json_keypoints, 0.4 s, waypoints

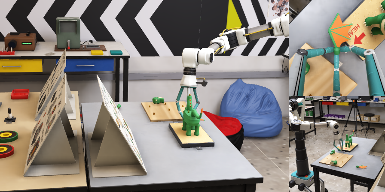R 633 -90 29, 8 23 -97, 95 27 14, 14, tips 0 -15 199, 13 7 199, -9 4 197. Base. Camera 1171 1737 709, -17 -94 -29, -98 17 3
{"arm": {"points": [623.7, -118.1, 145.5, 617.1, -94.6, 26.8, 649.6, -85.5, 31.7], "thumb": [0.0, -15.2, 199.1], "index": [13.2, 7.2, 199.1], "middle": [-9.2, 3.9, 196.9]}, "base": [0.0, 0.0, 0.000]}

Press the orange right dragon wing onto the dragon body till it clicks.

{"arm": {"points": [625.8, -117.6, 131.8, 624.7, -92.7, 14.0, 643.8, -87.4, 16.6], "thumb": [0.0, -8.6, 196.8], "index": [7.0, -0.6, 196.2], "middle": [-8.6, 2.9, 196.4]}}
